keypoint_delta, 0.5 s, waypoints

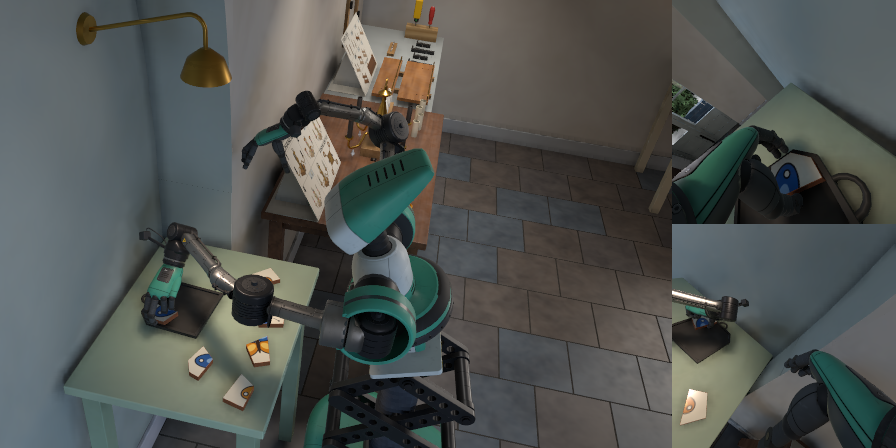R -101 963 1568, 1 100 0, -100 1 9, 96, tips 15 -12 123, 21 106 124, 4 106 125, -13 107 122, -28 104 102. L -355 1264 1274, -4 100 -5, 28 6 96, 60, tips 15 -9 124, 23 -84 125, 6 -84 125, -10 -41 65, -21 -39 59. Base. Camera 1294, 6 59 81, 100 -10 0

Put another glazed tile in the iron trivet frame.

R500500500 L517472478512500515485499493t500507500i500492500m500492500r500500500l500500500 B500500500
